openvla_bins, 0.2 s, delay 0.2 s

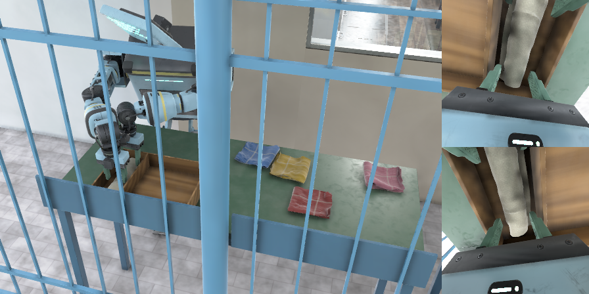R -394 115 1757, 0 79 61, 96 16 -21, 58. L -362 54 1848, -4 87 49, -96 -17 22, 58. Base. Camera 1170, 0 -82 -58

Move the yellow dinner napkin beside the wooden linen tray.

128 118 122 128 128 128 134 129 117 124 128 128 128 134 128 128 128
